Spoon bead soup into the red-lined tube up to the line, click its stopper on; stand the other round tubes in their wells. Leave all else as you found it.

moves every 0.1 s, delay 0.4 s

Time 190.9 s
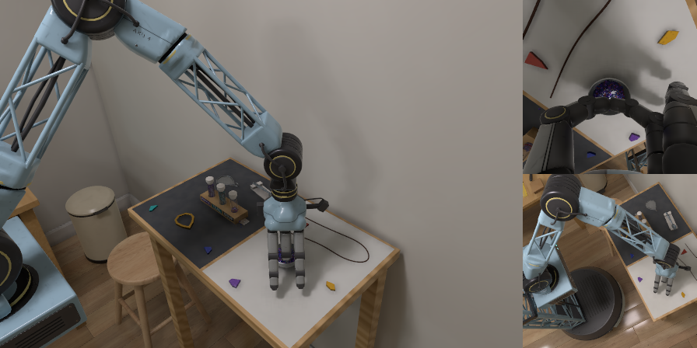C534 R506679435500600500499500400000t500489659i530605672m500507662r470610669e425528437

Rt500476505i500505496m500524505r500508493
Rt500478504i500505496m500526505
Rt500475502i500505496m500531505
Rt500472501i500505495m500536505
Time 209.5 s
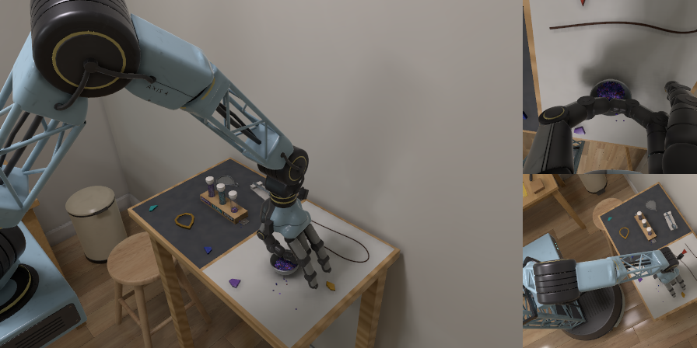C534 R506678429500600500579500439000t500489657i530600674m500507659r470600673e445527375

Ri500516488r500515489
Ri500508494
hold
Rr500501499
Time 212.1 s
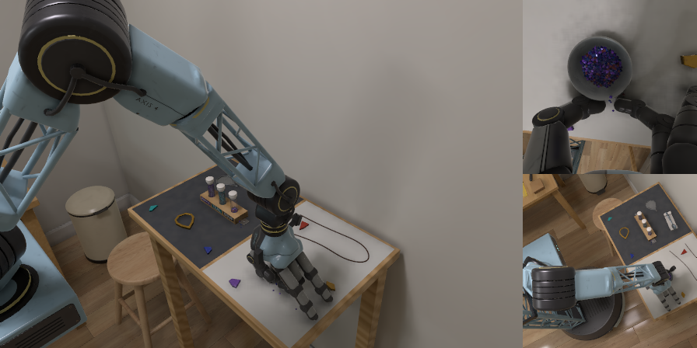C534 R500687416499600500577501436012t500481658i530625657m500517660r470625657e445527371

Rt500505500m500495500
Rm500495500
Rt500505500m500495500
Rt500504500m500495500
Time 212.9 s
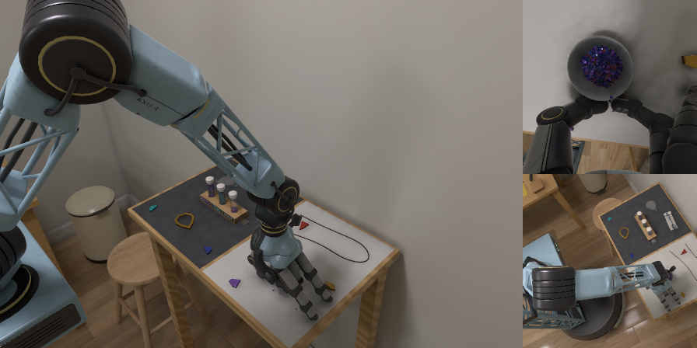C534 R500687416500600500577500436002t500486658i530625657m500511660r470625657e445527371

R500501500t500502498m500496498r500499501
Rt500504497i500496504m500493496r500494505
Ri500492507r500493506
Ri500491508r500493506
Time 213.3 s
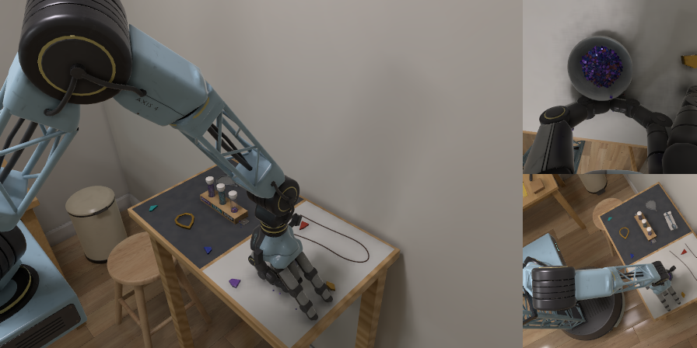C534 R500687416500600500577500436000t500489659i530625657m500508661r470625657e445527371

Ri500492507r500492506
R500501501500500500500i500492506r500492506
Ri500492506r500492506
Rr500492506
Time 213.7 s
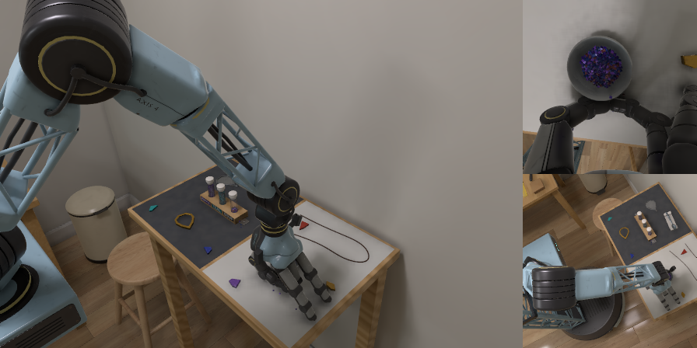C534 R500687416500600500577500436000t500489658i530621661m500508661r470620661e445527371

Rr500492505
Rr500492505
Rr500493505
R498502500i500497502r500492505
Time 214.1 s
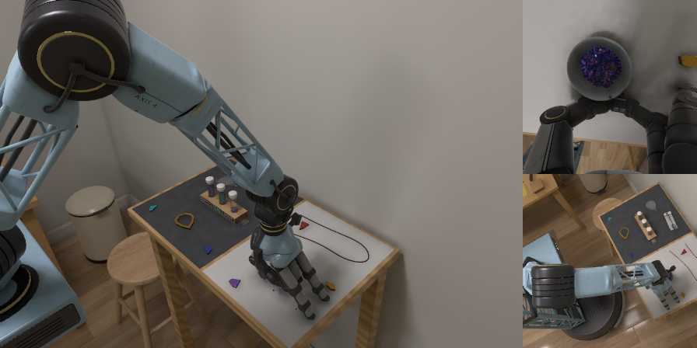C534 R500687416501600499577499436000t500489658i530615665m500508661r470615665e444527372

R498499500r500492505
R499495501r500493504
R499488501r500493504
R500481501r500493504
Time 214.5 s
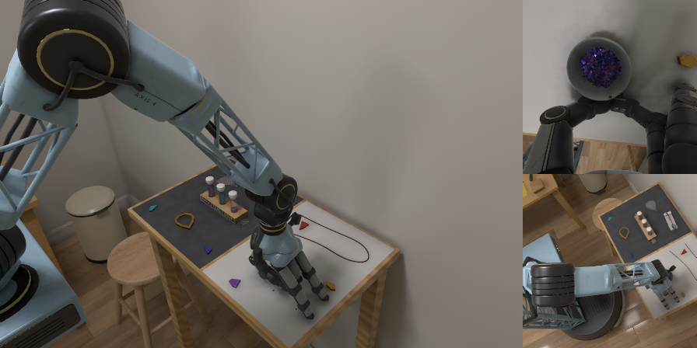C534 R500686416502600499577498436000t500489658i530613666m500508661r470613667e444526372

R504476507r500494503e491492494
R508477516501499501500e495495499
R513487525500498500500e505503506
R514498530500497500500
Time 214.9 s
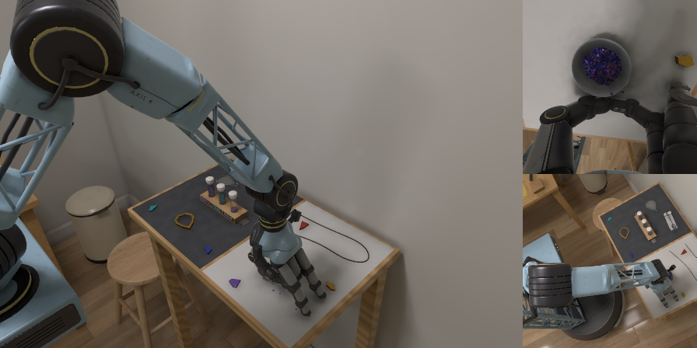C534 R500683416501600499577499436000t500489658i530607671m500508661r470605671e443525371

R512505525
R508507516
R503505506
hold
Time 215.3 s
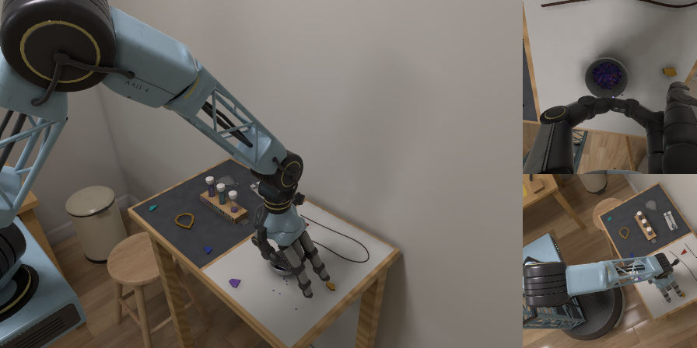C534 R503676423500600500578500437000t500489658i530607671m500508661r470600673e441523371

hold
hold
hold
hold
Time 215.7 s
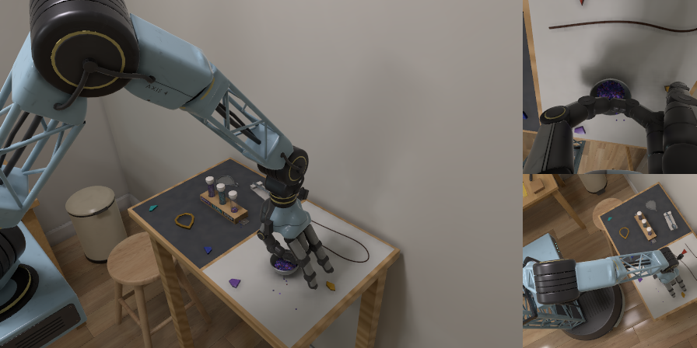C534 R506678429500600500579500438000t500489658i530607671m500508661r470600674e445527375

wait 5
Rt500501498i500507495m500497497r500505497
Rt500494500i500508495m500505499r500514491
Rt500489501i500514489m500512499r500516490
Rt500489501i500511491m500512500r500520486
Rt500492500i500509493
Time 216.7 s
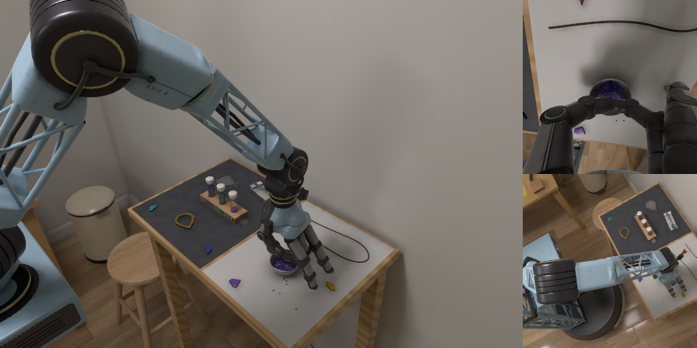C534 R506678429500600500579500438000t500489658i530607671m500508661r470600673e445527375

Ri500508494
hold
hold
hold
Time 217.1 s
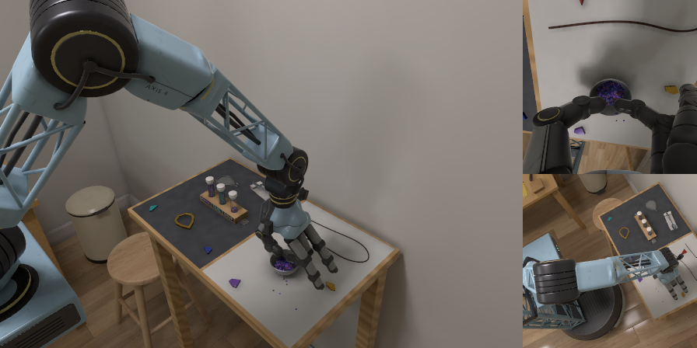C534 R506678429500600500579500438015t500480659i530618662m500518660r470619661e445527375

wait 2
R500499500
R499496496500499500500
R497493491
R492493479500499500500
R489494469500499500500
R486498461500498500500e485491478
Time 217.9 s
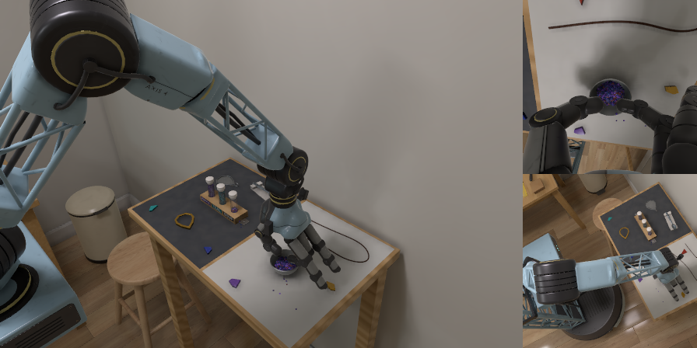C534 R506678429500600500579500438019t500478658i530624658m500520660r470624657e445527375

R486502460500498501500
R490513472
R495522487500499500500
R499524499
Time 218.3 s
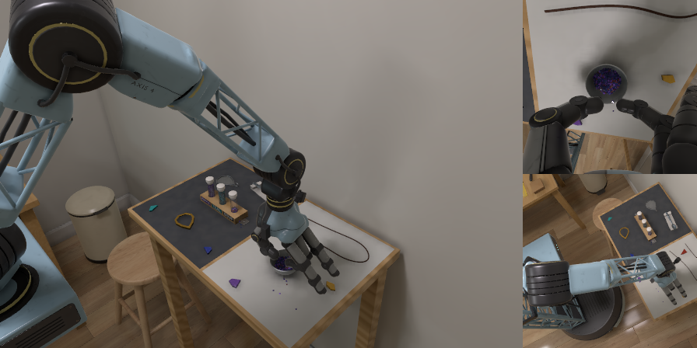C534 R503676422500600500580500440019t500478658i530624658m500520660r470624657e441524371

R500518500
R500511500
R500508500
R500506500
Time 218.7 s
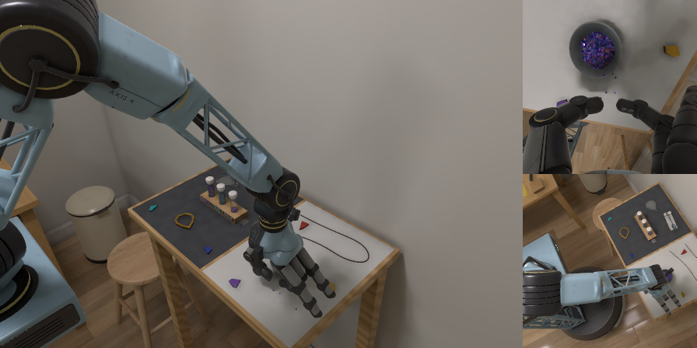C534 R500680410500600500581500441019t500478658i530624658m500520660r470624657e440523365

R499505500
hold
hold
R500500500
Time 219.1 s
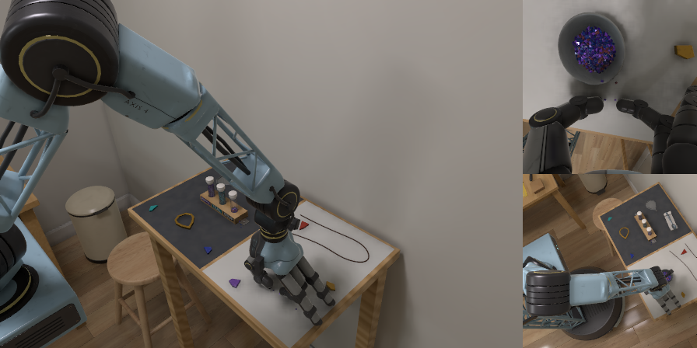C534 R500686410500600500581500442019t500478658i530624658m500520660r470624657e443526367

hold
hold
hold
hold
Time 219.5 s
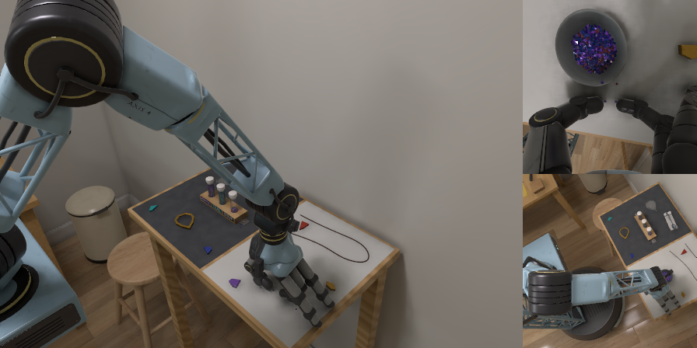C534 R500687410500600500581500442019t500478658i530624658m500520660r470624657e444527367

hold
Rt500505500m500497500
Rt500507500m500495500
hold
Rm500495500
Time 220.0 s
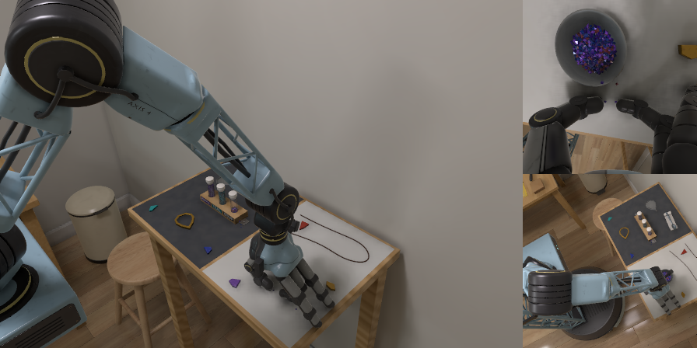C534 R500687410500600500581500442019t500478658i530624658m500520660r470624657e444527367

Rt500503500m500495500
Rt500503500m500495500
Rt500503500m500495500
Rt500504500m500495500
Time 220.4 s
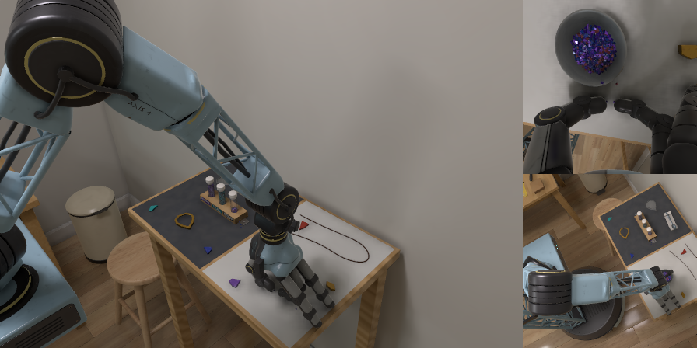C534 R500687410500600500581500442009t500483658i530624658m500516660r470624657e444527367

Rt500504500m500495500
Rt500504500m500495500
Rt500504500m500495500
R500501500t500505500m500495500
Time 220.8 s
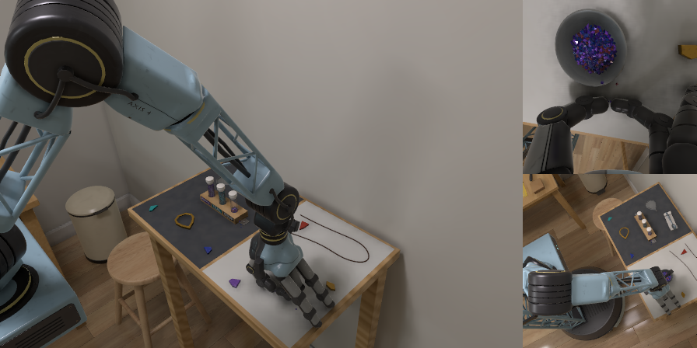C534 R500687410500600500581500442001t500486658i530624658m500511660r470624657e444527367

hold
Rt500506499m500495499
Rt500501498m500497498
Rt500503497i500499501m500494496r500497502
Rt500504496i500495504m500492495r500493506
Ri500492507r500492506
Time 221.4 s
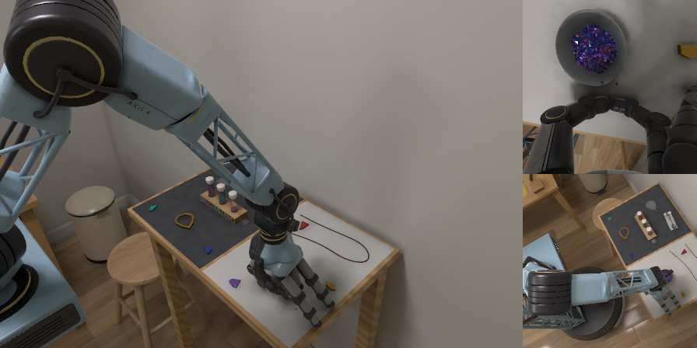C534 R500687410500600500581500442000t500490659i530624658m500508662r470624657e444526367

Ri500491507r500492506
Rt500504498i500492506r500492506
Ri500492506r500492506
Ri500492506r500492505
Ri500492506r500492505
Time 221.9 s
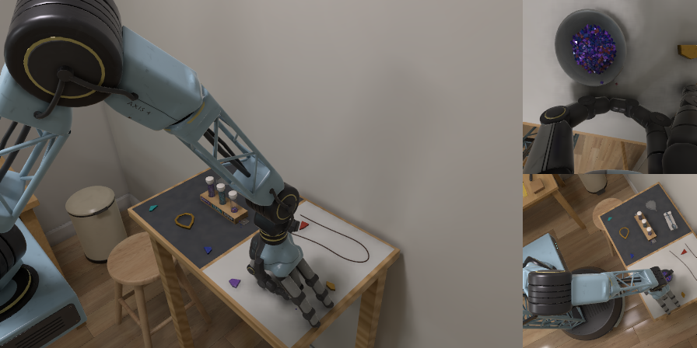C534 R500687410500600500581500442000t500489658i530620661m500507661r470619661e444527367

Rr500492505
Ri500494504r500492505
Ri500496503
Ri500496503
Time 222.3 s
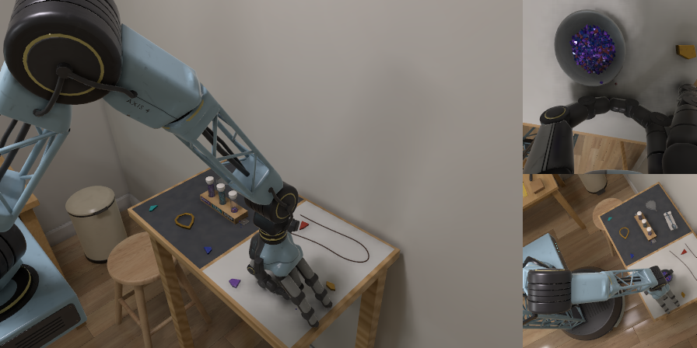C534 R500687410502600499581498442000t500489658i530616664m500507661r470615664e443526368

Ri500495504
Ri500496503
hold
hold
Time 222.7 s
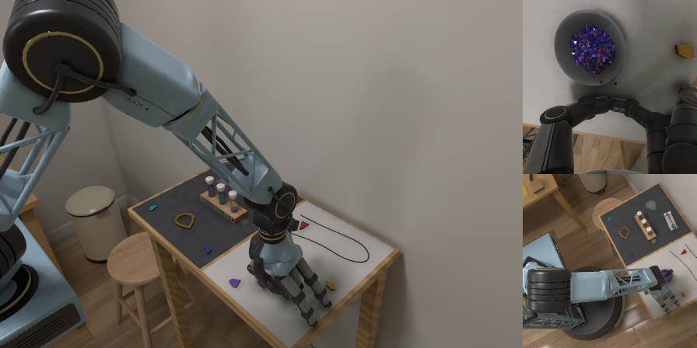C534 R500687410502600499581498442000t500489658i530615666m500507661r470613666e443526368

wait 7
R499501501
R499498501
R499493501r500494504e499501489
R500486500r500494504
R501480501r500495503
R502474506r500495503
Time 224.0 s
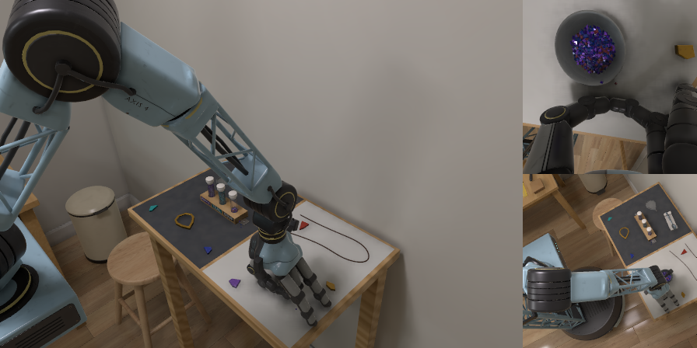C534 R500686410502600499581498442000t500489658i530614666m500507661r470611666e443526369

R505477516r500495503
R510487529r500496503
R513498537500500501500e515510516
R513504537e518513516
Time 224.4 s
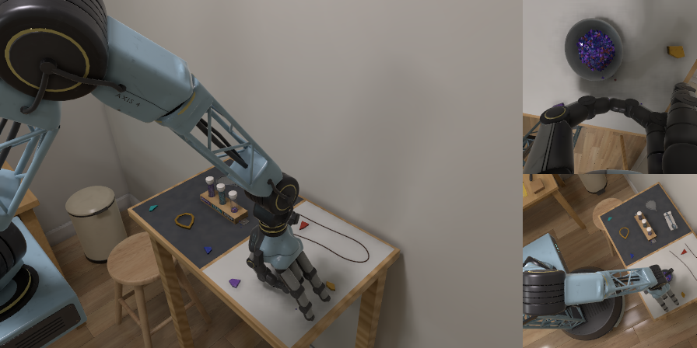C534 R500680410501600500581499442000t500489658i530611668m500507661r470605671e440524366

R510505528e515511513
R506506519
R503506511
R502503504
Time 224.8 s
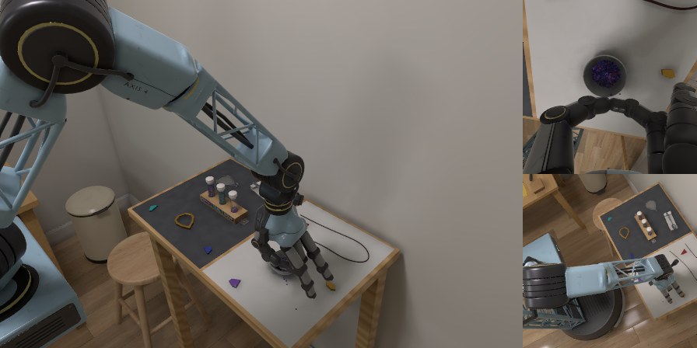C534 R503676422500600500581500441000t500489658i530611668m500507661r470601674e441523370

hold
hold
hold
hold
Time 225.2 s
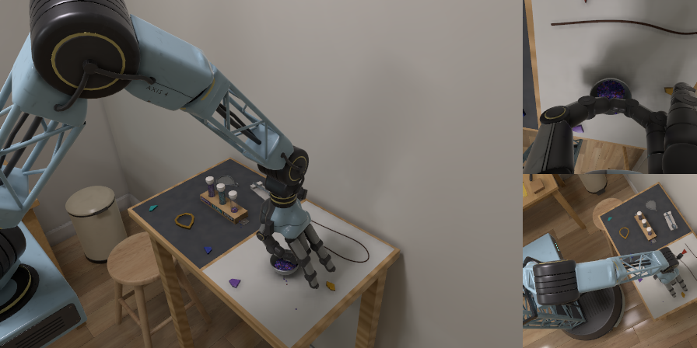C534 R506678429500600500581500441000t500489658i530611668m500507661r470600674e445527374

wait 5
Rm500493497r500501499
Rt500500499i500505496m500498498r500508495
Rt500494499m500506499r500516490
Rt500491500i500513490m500510499r500523484
Ri500513489
Rt500495500
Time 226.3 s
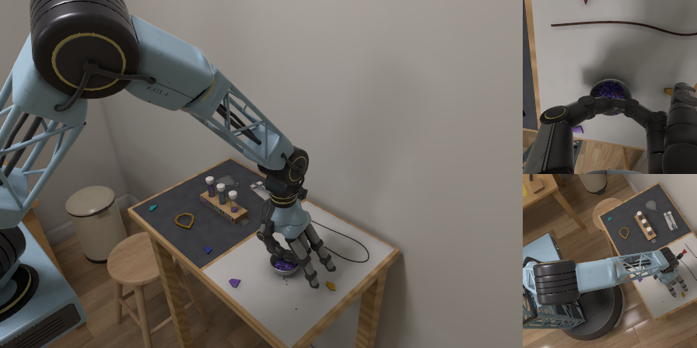C534 R506678429500600500581500442000t500489658i530611668m500507661r470600674e445527375

Ri500505496
Ri500505496
hold
Ri500502498
